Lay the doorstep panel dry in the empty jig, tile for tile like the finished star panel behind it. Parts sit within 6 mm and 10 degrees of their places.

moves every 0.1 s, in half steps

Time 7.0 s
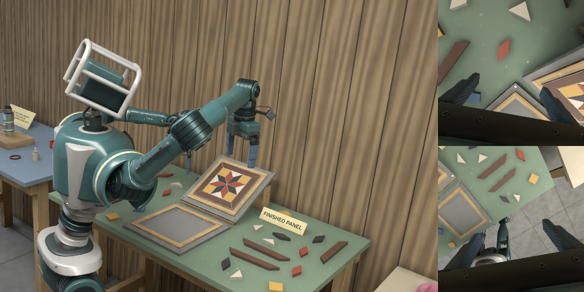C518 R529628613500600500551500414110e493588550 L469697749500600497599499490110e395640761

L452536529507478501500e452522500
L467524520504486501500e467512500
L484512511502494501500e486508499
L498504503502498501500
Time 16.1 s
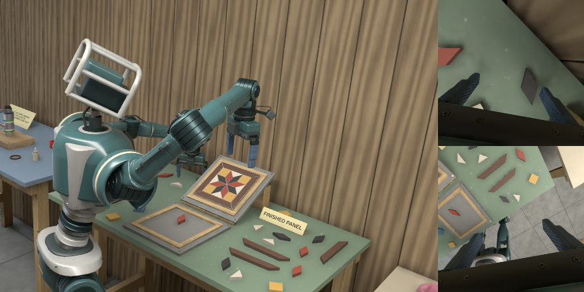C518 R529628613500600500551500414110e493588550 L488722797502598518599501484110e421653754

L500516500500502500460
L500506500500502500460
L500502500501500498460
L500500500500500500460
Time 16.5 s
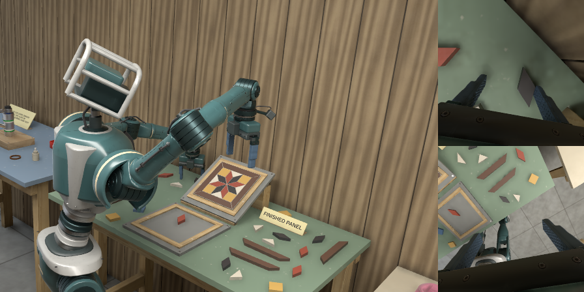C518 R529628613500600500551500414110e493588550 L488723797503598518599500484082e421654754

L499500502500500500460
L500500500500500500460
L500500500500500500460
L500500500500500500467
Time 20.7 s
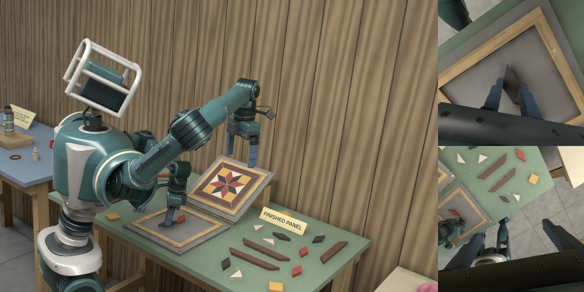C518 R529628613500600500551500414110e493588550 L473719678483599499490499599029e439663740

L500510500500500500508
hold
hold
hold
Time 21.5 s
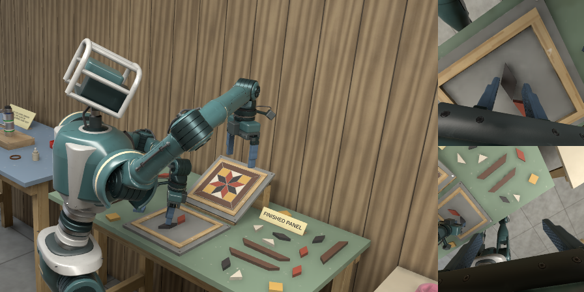C518 R529628613500600500551500414110e493588550 L472716680483599499490499599046e438662741

L489464585500502497500
L485478610501502496500
L485492620501502496500e414472552
L485500623501502496500
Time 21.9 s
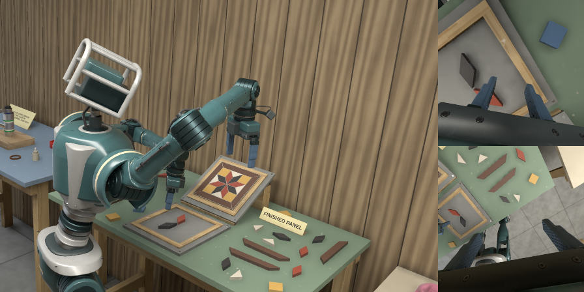C518 R529628613500600500551500414110e493588550 L469712704486599499491499600052e422656752

L487500621501500496500
L485500623501500496500
L485500623501502496500
L485500623501502496500
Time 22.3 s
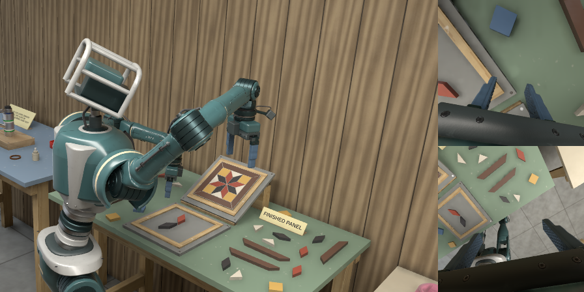C518 R529628613500600500551500414110e493588550 L466712731489599499492500600052e404653759

L485500623501502496500
L485500623501502496500
L487502621502502494500
L485502623502502494500
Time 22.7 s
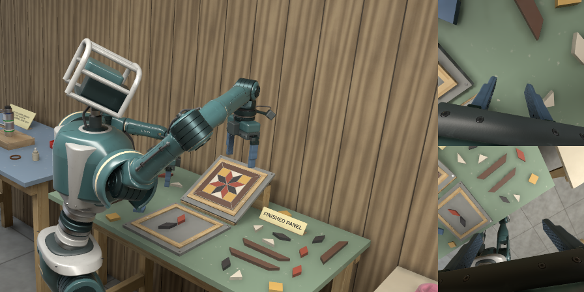C518 R529628613500600500551500414110e493588550 L463712757493600500493500600052e393651760

L485500623501502496500
L487500624501502496500e492488501
L487500624502502494500
L487500621
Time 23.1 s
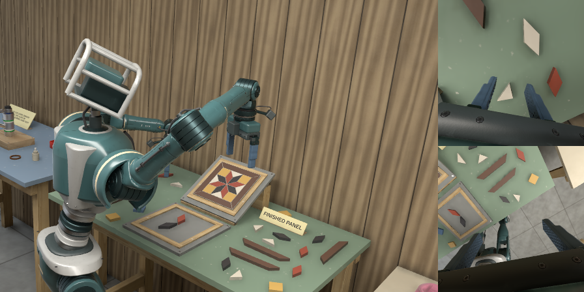C518 R529628613500600500551500414110e493588550 L460712784497600500494500600052e390649761

L486504619501502496500
L489512605501502496500
L492520585
L497522553502500497500
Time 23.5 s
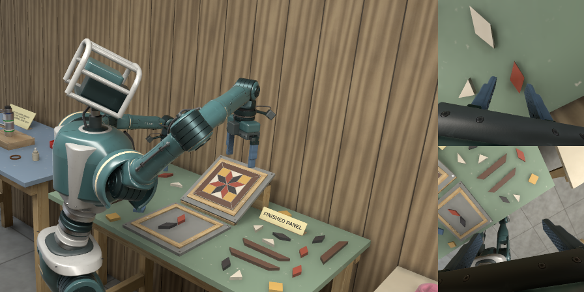C518 R529628613500600500551500414110e493588550 L457715805499600499494501600052e397651760

L500522526
L501514508
L502506501
hold
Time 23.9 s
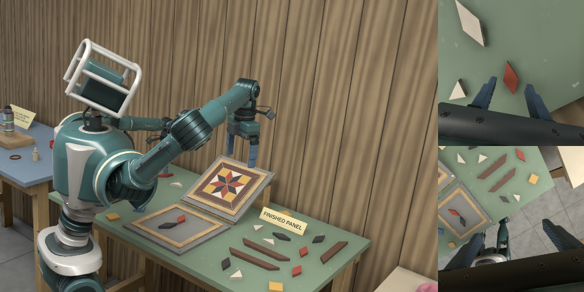C518 R529628613500600500551500414110e493588550 L457717807500600500495500600052e400652760

hold
L501518498500500500490
L503536500
L503532500
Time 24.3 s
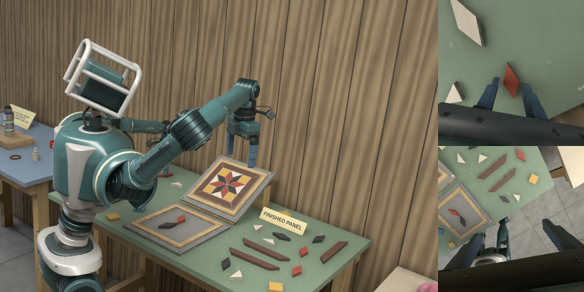C518 R529628613500600500551500414110e493588550 L458722807500600500494500600042e401653759

L500518500500500500485
hold
hold
hold
L500498500
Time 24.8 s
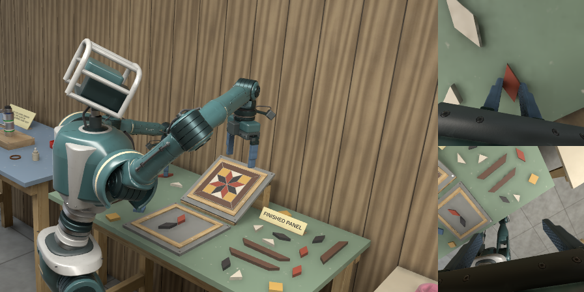C518 R529628613500600500551500414110e493588550 L458723807500600500495500600029e401654759

L500484500500500500497
L502468494
L505452468500504500500
L509446436500510500500
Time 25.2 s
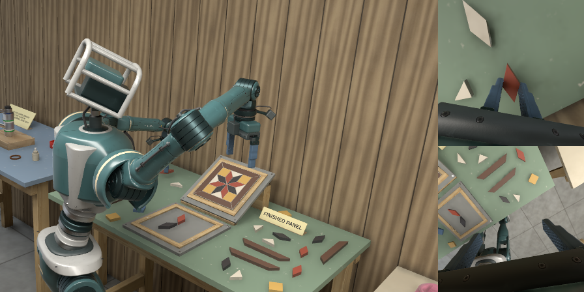C518 R529628613500600500551500414110e493588550 L458716802500600500497500600029e398652760

L511460407500514500500
L512480390500518500500
L514496381499518502500
L515500380497518500500
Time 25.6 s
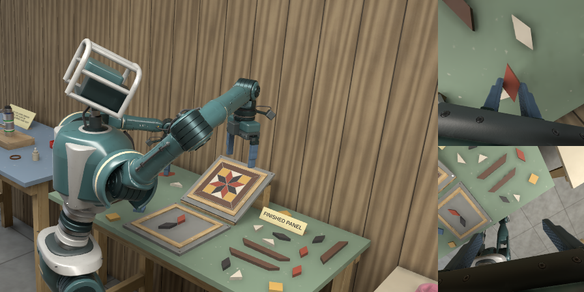C518 R529628613500600500551500414110e493588550 L461712779500600501509499600029e389650760

L515502380497518500500
L515502380499518502500e500498500
L515502380500518500500e514496501
L517500381498520499500e523502500
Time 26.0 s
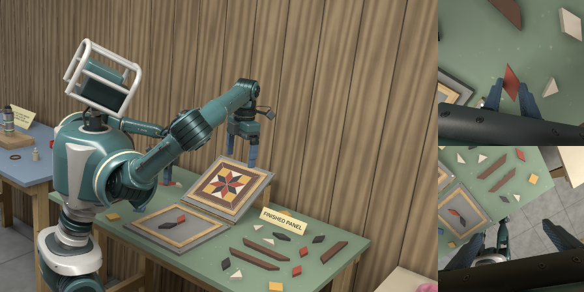C518 R529629613500600500551500414110e493588550 L464712754500600501523499597029e389649760

L521500382497520500500
L525500383499518502500
L531502385499518502500
L536500389498518499500
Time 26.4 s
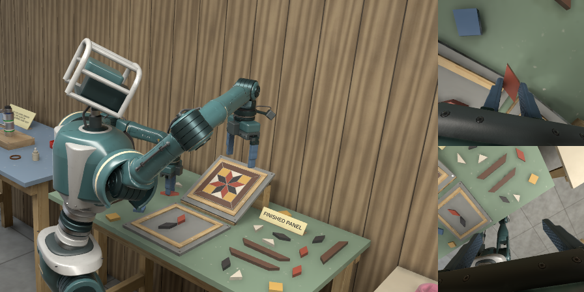C518 R529628613500600500551500414110e493588550 L470712728500600501537499593029e400652760

L540500390498518499500
L545500390500518500500
L548500393499518502500e600508466
L550500394500518500500e598506459
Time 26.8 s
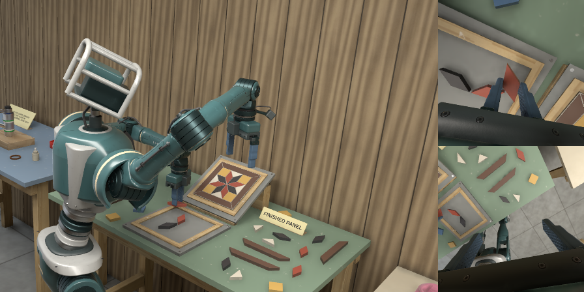C518 R529628613500600500551500414110e493588550 L480712705500600501549499587029e419655754

L550500394500518500500e598506449
L548502396498518499500
L543506409498516499500
L534510427500512500500
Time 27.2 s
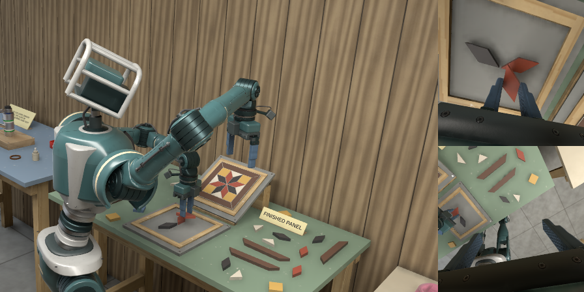C518 R529628613500600500551500414110e493588550 L489713684500600501559499581029e439657742

L520516458500508500500
L509520485
L501514498
hold
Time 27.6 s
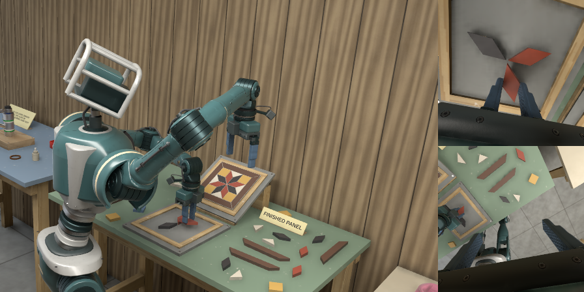C518 R529628613500600500551500414110e493588550 L491716680500600501561499579029e443659738

hold
hold
L502506501
L502512501
L500516500
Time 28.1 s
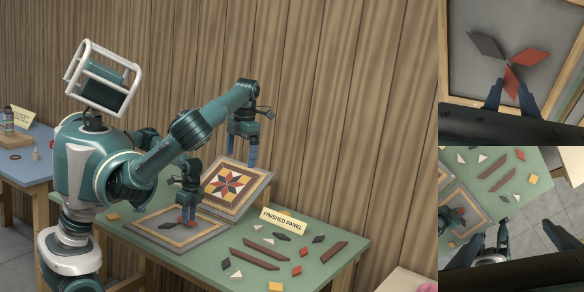C518 R529628613500600500551500414110e493588550 L491717680500600501561499579029e443659738

L500516500
L500514500
L500510500
hold
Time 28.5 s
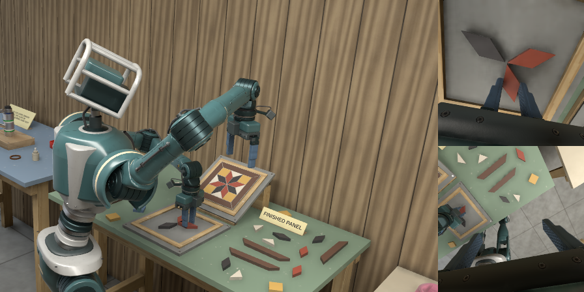C518 R529628613500600500551500414110e493588550 L491720680500600501561499579029e443661737

hold
L500500500
hold
L500500500500500500508
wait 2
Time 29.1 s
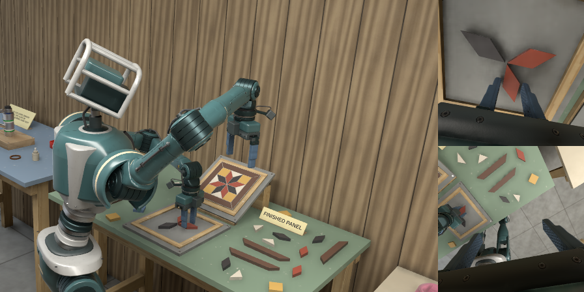C518 R529628613500600500551500414110e493588550 L491720680500600501561499579037e443661737

hold
L500498500
L500484500
L499464504500498500514
L495440526500496500500
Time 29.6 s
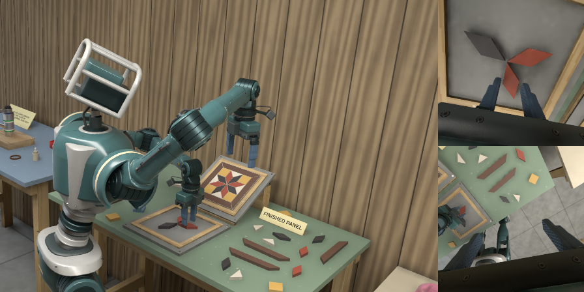C518 R529628613500600500551500414110e493588550 L491717680500600501561499579040e443659738

L489426553500496500500
L483442583500492500500
L480468606500488500500
L479488618500488500500
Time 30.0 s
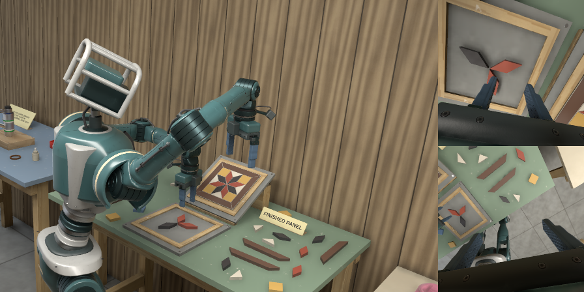C518 R529628613500600500551500414110e493588550 L488705697500600501556499583051e432652748

L479498621500488500500
L478502620499488502500
L478502620502488501500
L478500620502488501500
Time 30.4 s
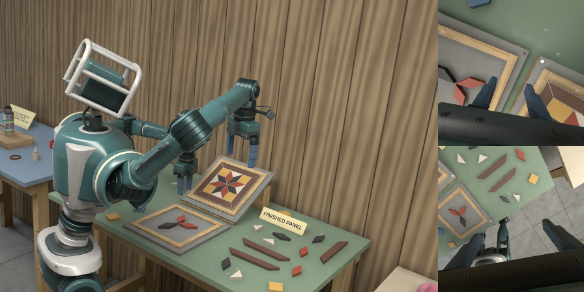C518 R529628613500600500551500414110e493588550 L484705723500600500548500588051e416651756

L479500621500488500500
L481500619500488500500
L481500619501488498500
L479500621503488500500
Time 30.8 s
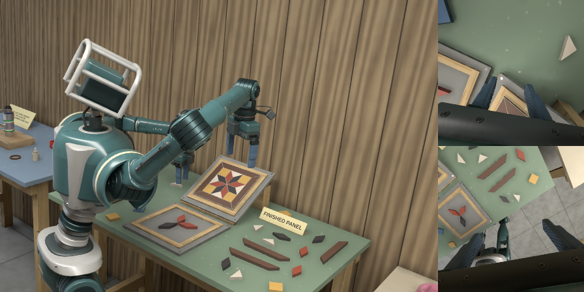C518 R529628613500600500551500414110e493588550 L479704749500600500540500592051e404650759

L478502620502488501500e474488505
L479510618500488500500
L481522612500488500500
L485544587502490501500
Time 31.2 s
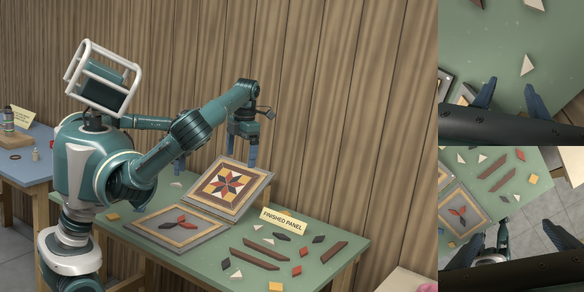C518 R529628613500600500551500414110e493588550 L475707775500600499532501595051e401649760

L490556558503494500500
L495550529
L497534510
L500516500500500500500
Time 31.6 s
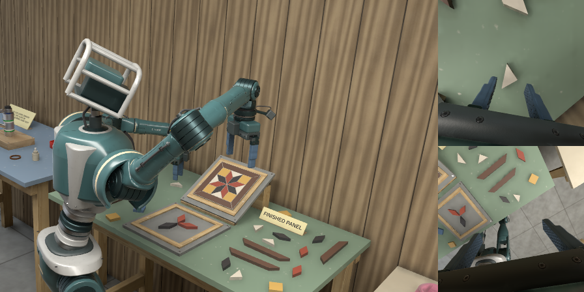C518 R529628613500600500551500414110e493588550 L473717783500600500529500596051e402652759

hold
hold
L500500500
L500504500500500500490
L500520500
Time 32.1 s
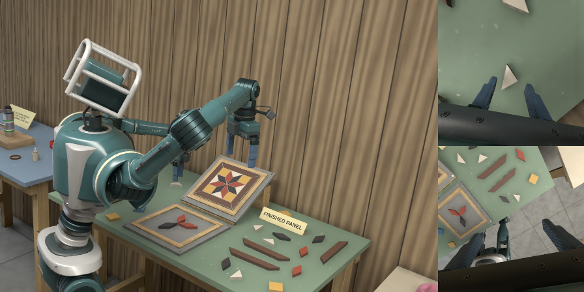C518 R529628613500600500551500414110e493588550 L473718783500600500529500596049e402653759

L500536500
L500532500
L501518498500500500485
hold
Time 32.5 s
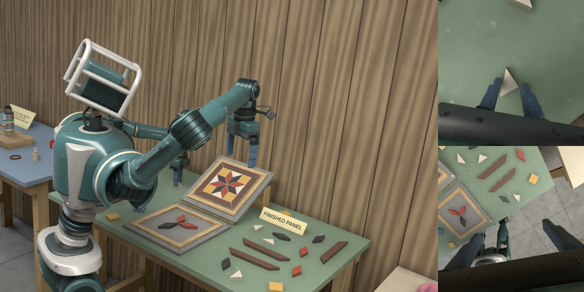C518 R529628613500600500551500414110e493588550 L473723783500600500529500596032e403655759

L500502500
hold
L500498500
L500484500
L501468496500502500500
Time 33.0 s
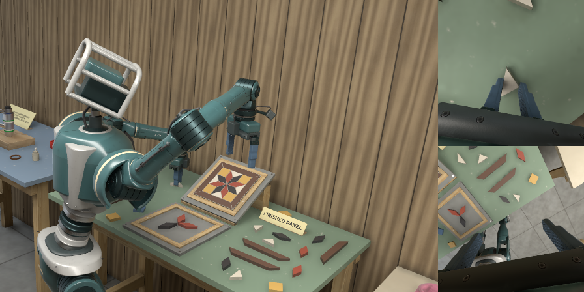C518 R529628613500600500551500414110e493588550 L473722783500600500529500596028e403655759

L499452472500518500500
L498446440500536500500
L495460418500550500500
L495482405500558500500
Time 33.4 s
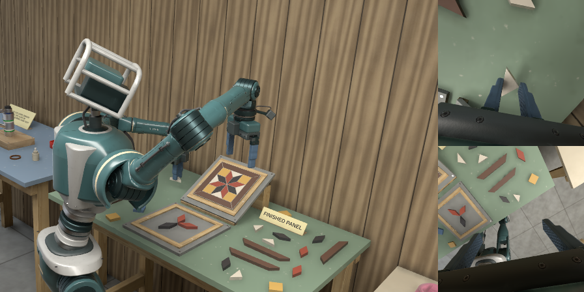C518 R529628613500600500551500414110e493588550 L473713772500600500550500586028e399651760

L496496401500562500500
L496500401499562502500
L496500401499562502500
L497500399499562502500e510496500
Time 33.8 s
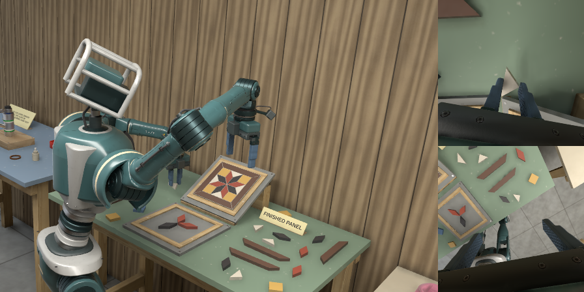C518 R529628613500600500551500414110e493588550 L472712750500600501584500554028e397651760

L495500399499560502500
L496500401498560499500
L496500401498562499500
L496500401499562502500
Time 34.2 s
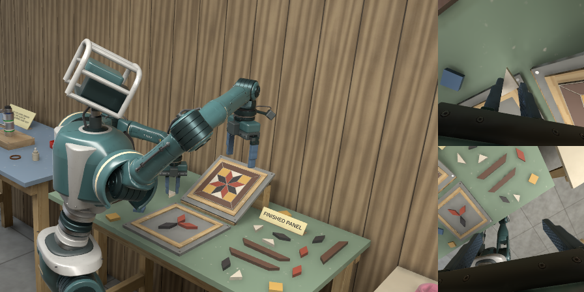C518 R529628613500600500551500414110e493588550 L471712729500600501599499511028e402652759

L496500401499560502500
L498500402500560500500
L498502402500560500500
L497502404499560502500
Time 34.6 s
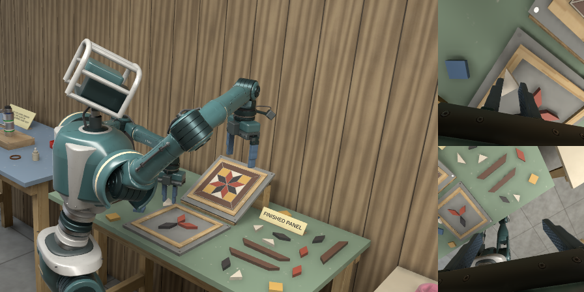C518 R529628613500600500551500414110e493588550 L470712707500600501594500466028e414654756

L497506416499552502500
L497510432500542500500
L498516460498524499500
L499520484498510499500
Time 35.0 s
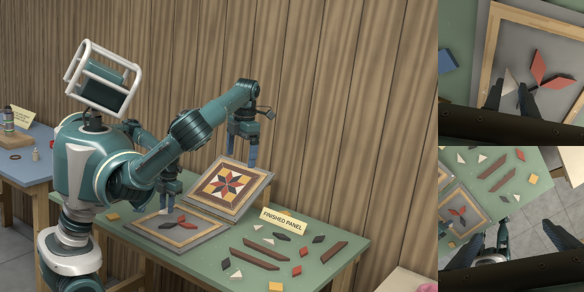C518 R529628613500600500551500414110e493588550 L470714693500600501579501438028e424656752

L500514497
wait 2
L500500500
hold
L500506500
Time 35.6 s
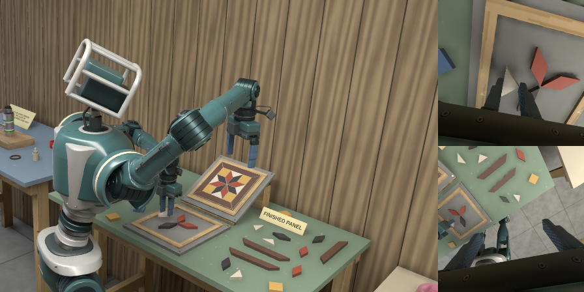C518 R529628613500600500551500414110e493588550 L470716692500600501578500438028e424657752

L500510500
L500516500
L500518500
L500514500
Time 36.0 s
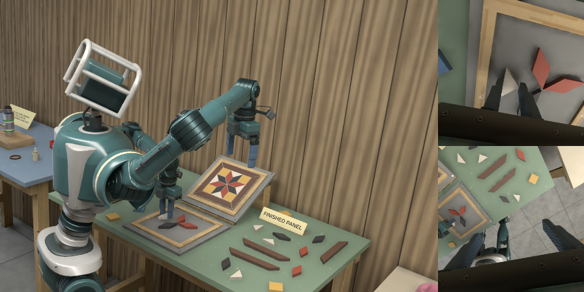C518 R529628613500600500551500414110e493588550 L470719692500600501578500438028e423659751

L500510500499500502508
hold
hold
hold
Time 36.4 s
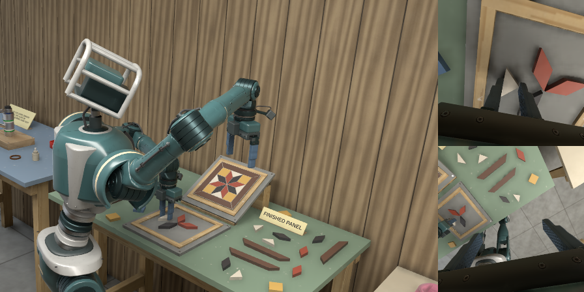C518 R529628613500600500551500414110e493588550 L470721692500600500578500438028e423659751

hold
hold
L500498500
L500486500
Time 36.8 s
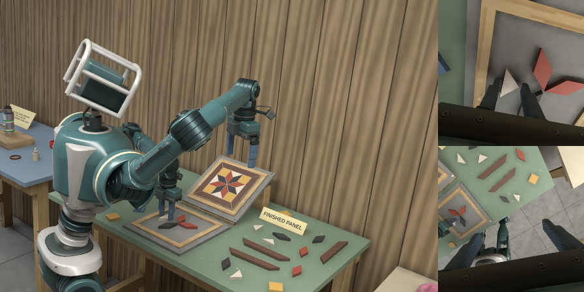C518 R529628613500600500551500414110e493588550 L470721692500600500578500438036e423659751

L500470503e502476504
L495446516
L486430535
L474440563
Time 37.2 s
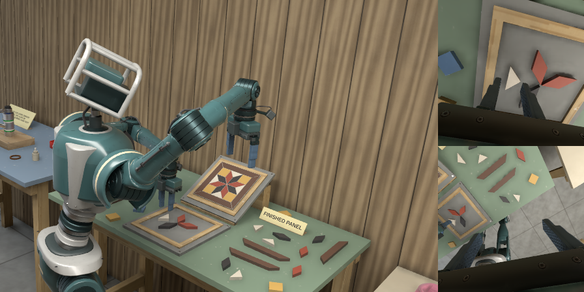C518 R529628613500600500551500414110e493588550 L468710696500600500578500438036e420652754

L464462586
L461482599
L459494602
L460500603
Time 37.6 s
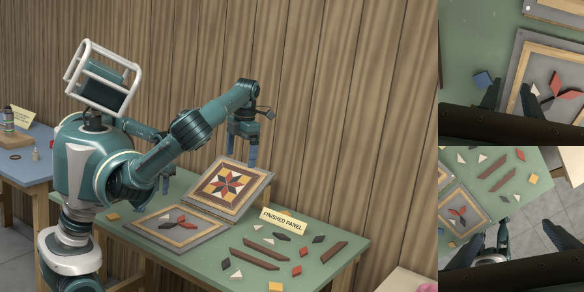C518 R529628613500600500551500414110e493588550 L460704716500600500578500438036e399648760

L460502603
L459502602
L459500598
L466500585503500500500
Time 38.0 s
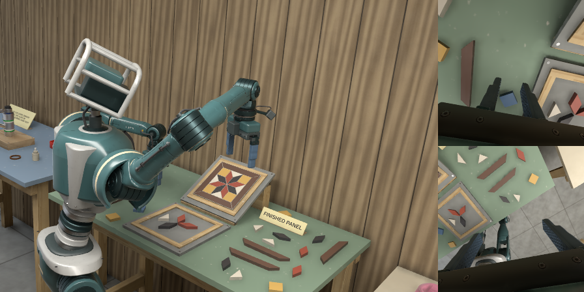C518 R529628613500600500551500414110e493588550 L451705738500600499578500438036e379646760

L474500569
L482500546
L488500529500500500500
L495500514
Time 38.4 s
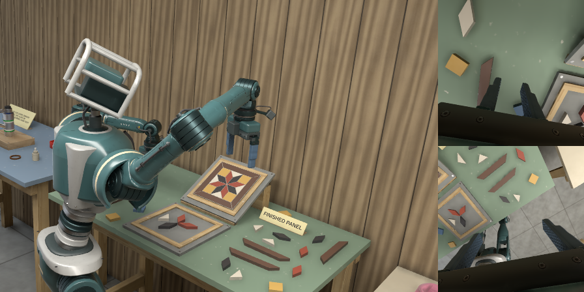C518 R529628613500600500551500414110e493588550 L447705749500600500578500438036e372645759

hold
hold
hold
R502502494501502498500
R509506482505508496500
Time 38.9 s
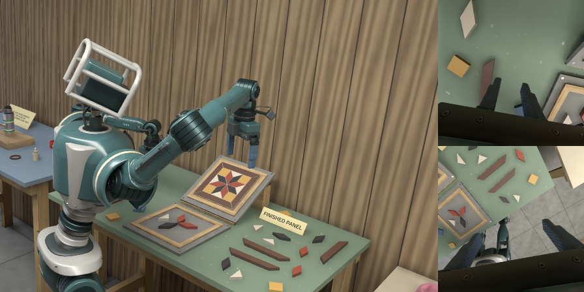C518 R529629613501600501550501413110e493588549 L447705750500600500578500438036e372645758

R517514465511518493500
R524524453515526491500e483532441
R525536448520528490500e478546430
R521548453525530491500e479564423
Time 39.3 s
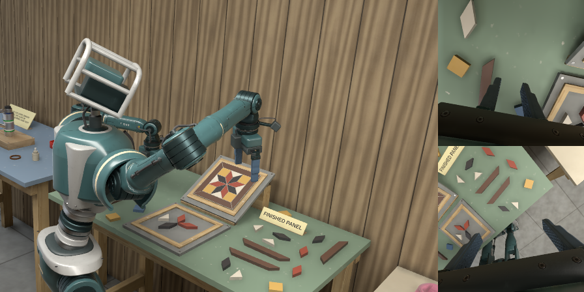C518 R534635603508599513533510406110e490595537 L447705750500600500578500438036e372645758

R517558465531528493500e482580425
R509562485532524495500e489590433
R501560508534518496500e498594448
R493554528532512497500e504588465
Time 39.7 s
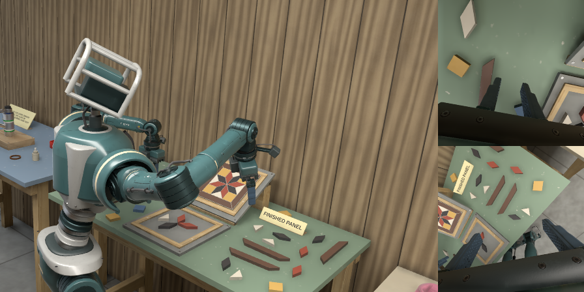C518 R535648602516592535518532407110e487614523 L447705750500600500578500438036e372645758

R488544539528506499500e510584477
R485532542526502500500e513570490
R486520537518500499500e511548496
R492510524510500500500e508528499
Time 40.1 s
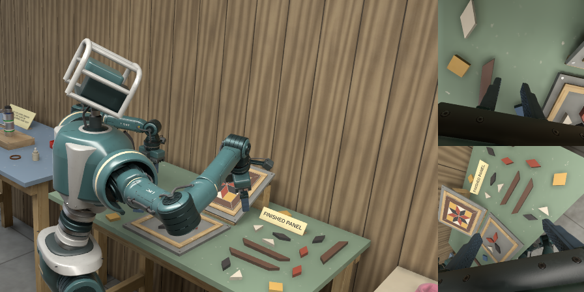C518 R532655610517585549517547413110e490629520 L447705750500600500578500438036e372645758

R495504509504500501500e504514501
hold
R500500500
hold
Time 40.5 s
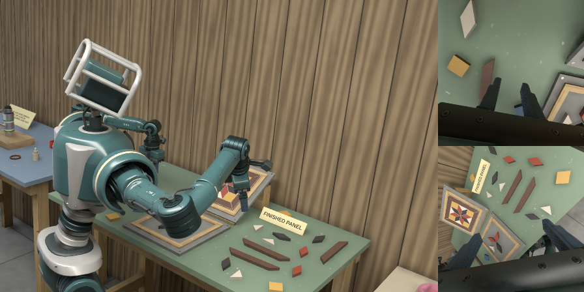C518 R532655611516585550517548414110e490631520 L447705750500600500578500438036e372645758

hold
R503502500
R508506496502504504500
R515512494504510508500
R523518493506516512500e510530503
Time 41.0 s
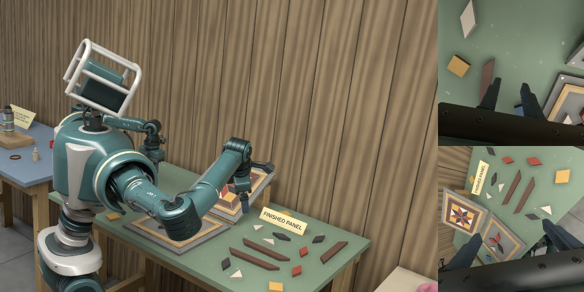C518 R534656610516584551513550414110e491633520 L447705750500600500578500438036e372645758

R529528495506520518500e515538507
R535538497506524522500e520550510
R537550501506526525500e528556519
R537558511503526528500e533556526
